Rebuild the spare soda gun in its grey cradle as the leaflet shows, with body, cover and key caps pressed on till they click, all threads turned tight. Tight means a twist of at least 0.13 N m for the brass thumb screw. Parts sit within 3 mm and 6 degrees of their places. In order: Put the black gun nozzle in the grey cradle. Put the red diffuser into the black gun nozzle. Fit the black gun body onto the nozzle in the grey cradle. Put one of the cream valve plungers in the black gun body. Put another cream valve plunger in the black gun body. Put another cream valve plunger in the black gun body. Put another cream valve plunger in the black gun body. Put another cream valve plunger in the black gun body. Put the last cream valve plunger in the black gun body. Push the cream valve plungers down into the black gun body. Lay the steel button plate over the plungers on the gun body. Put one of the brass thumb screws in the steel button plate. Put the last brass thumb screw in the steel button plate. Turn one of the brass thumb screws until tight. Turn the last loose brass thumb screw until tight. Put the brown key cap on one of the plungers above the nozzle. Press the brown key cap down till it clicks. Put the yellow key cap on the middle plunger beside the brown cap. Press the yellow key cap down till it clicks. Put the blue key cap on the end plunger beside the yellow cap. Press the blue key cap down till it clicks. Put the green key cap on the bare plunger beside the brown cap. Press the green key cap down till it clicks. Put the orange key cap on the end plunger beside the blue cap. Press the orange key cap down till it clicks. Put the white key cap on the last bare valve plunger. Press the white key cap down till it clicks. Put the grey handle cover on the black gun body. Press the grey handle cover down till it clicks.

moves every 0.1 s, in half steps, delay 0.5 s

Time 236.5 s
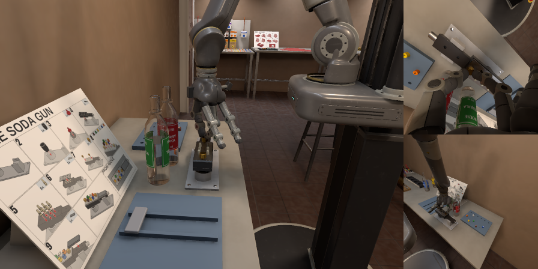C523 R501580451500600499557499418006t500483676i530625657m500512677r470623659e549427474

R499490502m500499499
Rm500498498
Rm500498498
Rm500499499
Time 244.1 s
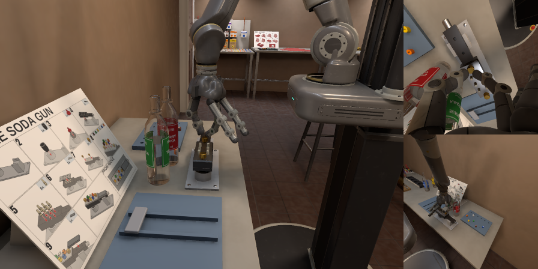C523 R501578451500600500582500443007t500484676i530625657m500514678r470623659e550427476

R498508499500584500500
R499508498500608500500m500502501
R498508499500616500500m500502502
R498508499500618500500
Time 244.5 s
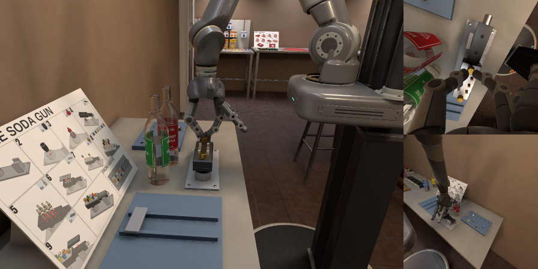C523 R501579452500600500597500525007t500484676i530625657m500514678r470623659e548430484

R498506499500618500500m500503503
R498506499502618501500
R498508499502618501500m500504503
R498508501500618500500
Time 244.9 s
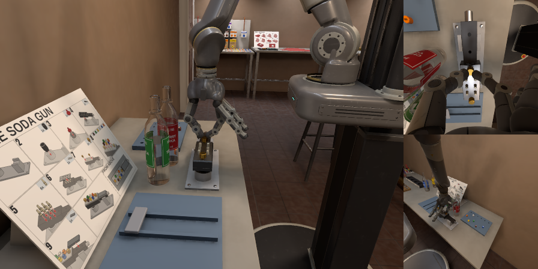C523 R501580451500600500597499476005t500484676i530625657m500513677r470623659e548428479

R499506502500616500500
R499500502500582500500m500506504
R500490500500534500500
R500488500
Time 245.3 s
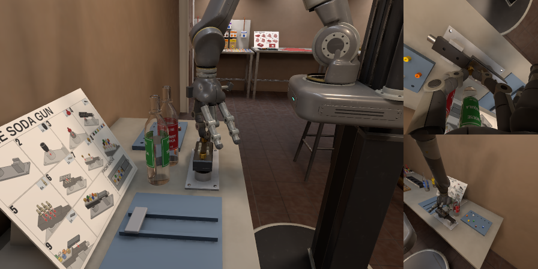C523 R501580451500600500542500409005t500484676i530625657m500512677r470623659e549427471

Rm500499499
Rm500497498
Rm500497498
hold
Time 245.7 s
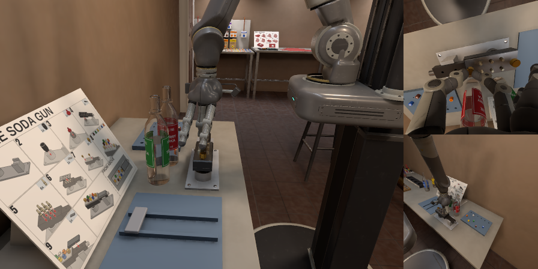C523 R501579451500600499466500406007t500483676i530625657m500514678r470623659e550425465

R500498500500466500500
R500498500500418500500
R499500502500392500500
R499500502499386502500
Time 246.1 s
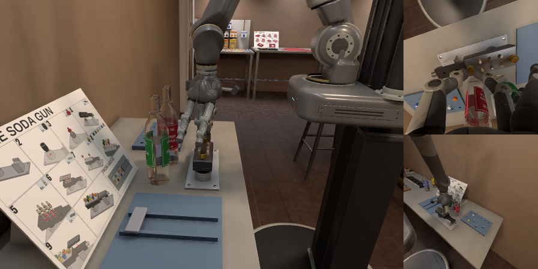C523 R501578451500600499463500407009t500484676i530625657m500516679r470623659e551425465

R498500499499386502500
R500500500500386500500e495504524
R500500500500386500500
R500500500500386500500
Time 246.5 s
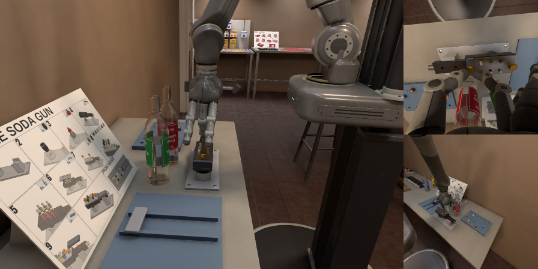C523 R501578451500600500492500400007t500484676i530625657m500514678r470623659e551425467

R500502500500386500500
R500506500500388500500
R498512499499422502500
R500516500499470502500
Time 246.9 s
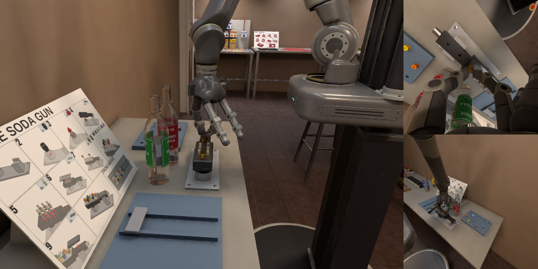C523 R501578451500600500573500431007t500484676i530625657m500514678r470623659e550426473

R500512500500528500500
R500508500500580500500
R498508499500606500500
R498506499500616500500
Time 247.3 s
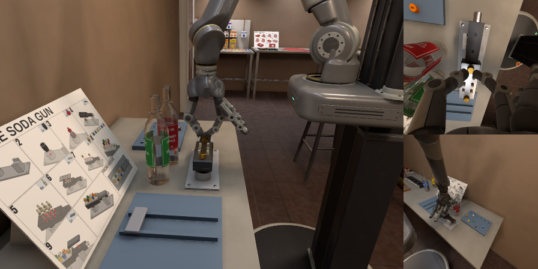C523 R501578451500600500599500513007t500484676i530625657m500514678r470623659e549428481

R498506499500618500500m500502502
R498506499500618500500
R498506499500618500500
R500506500500618500500
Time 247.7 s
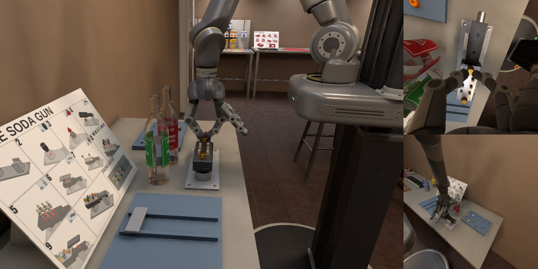C523 R501580451500600500600500499006t500484676i530625657m500513677r470623659e548429480

R499506502500618500500m500503503
R499506502500618500500
R500500500500586500500m500504503
R500490500501538498500
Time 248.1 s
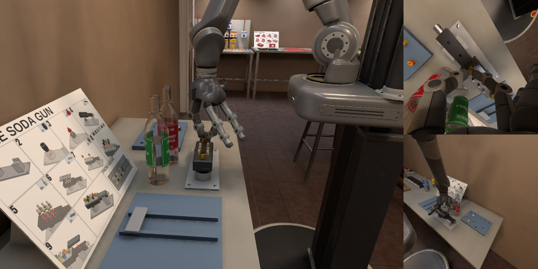C523 R501580451500600500571500430006t500484676i530625657m500513677r470623659e548427472

R500488500
R500492500502502501500m500500499
Rm500498498
hold
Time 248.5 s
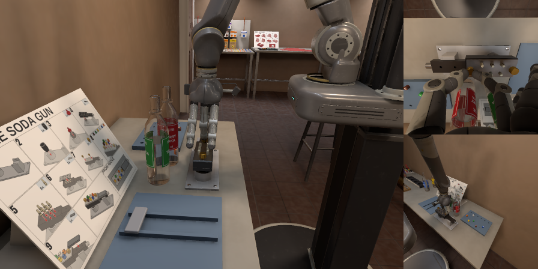C523 R501580451500600499490499401006t500483676i530625657m500513677r470623659e549425465

hold
R499500502500470500500
R500498500500422500500
R500498500498392499500
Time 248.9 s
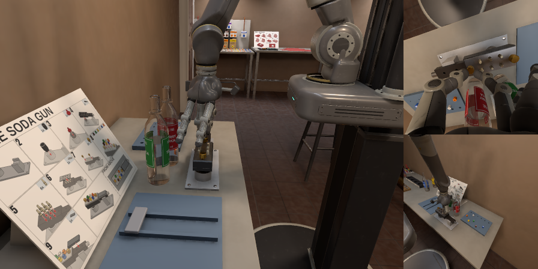C523 R501578451500600500463500407009t500484676i530625657m500516680r470623659e551424463

R499500502498386499500
R499500502499386502500
R500500500499386502500
R501500498500386500500
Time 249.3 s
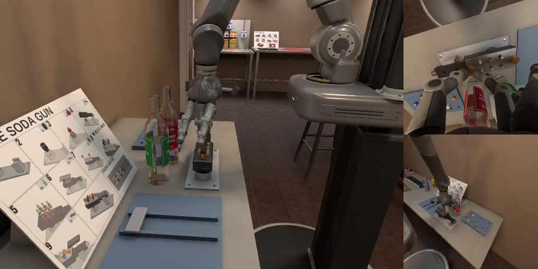C523 R501578451500600500471500404007t500484676i530625657m500514678r470623659e551424464

R500500500500386500500
R500502500500386500500e496510528
R500508500500388500500
R498512499500418500500
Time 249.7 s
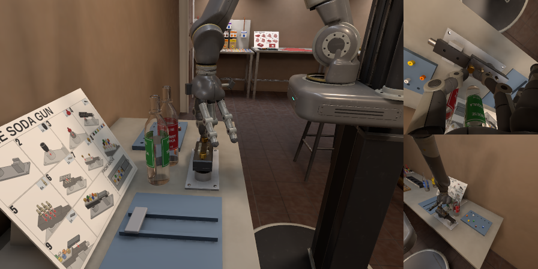C523 R501578452500600500554500416007t500484676i530625657m500514678r470623659e551425471

R500514500500466500500
R500512500500524500500
R500508500500576500500
R498506499500604500500
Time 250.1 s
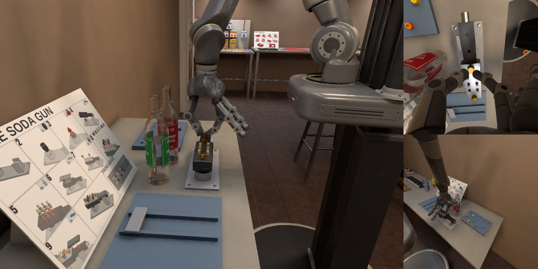C523 R501578451500600500599500490007t500484676i530625657m500514678r470623659e550427478

R498506499500616500500m500501502
R498506499500618500500m500502502
R500506500502618501500
R498506499502618501500m500502503
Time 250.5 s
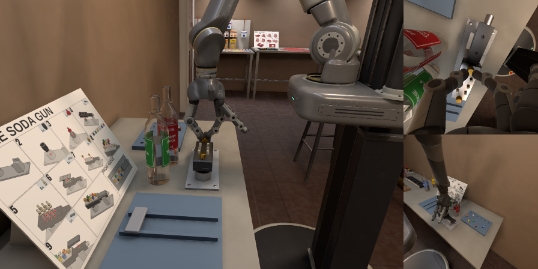C523 R501580451501600500598499518006t500484676i530625657m500513677r470623659e548429481

R498508499500618500500m500503503
R499506502500618500500
R499508502500618500500m500504503
R500502500502590501500m500504503
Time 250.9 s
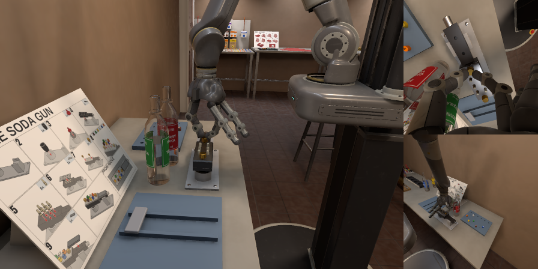C523 R501580451501600499586499449006t500484676i530625657m500513677r470623659e548427474

R499492502502544501500m500505503
R499488502500512500500
Rm500500499
Rm500498498
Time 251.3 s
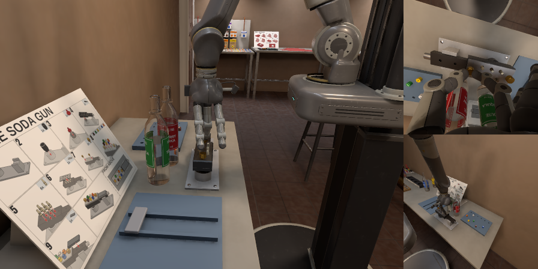C523 R501580451500600499503499400006t500483676i530625657m500512677r470623659e549426467

hold
hold
R500498500500452500500
R500498500500402500500
